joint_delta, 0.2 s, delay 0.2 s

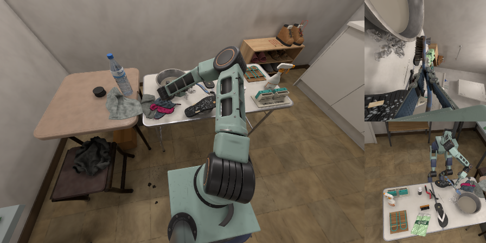R joints 22 70 52 103 48 -95 29, 668 -54 166, 63 -69 -36, 45 -5 89, 9. Torso joints 305. Base. Camera -10 124 729, 55 -9 -83, -16 -99 0

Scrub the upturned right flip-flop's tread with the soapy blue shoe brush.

R487462391673491428741491 T501
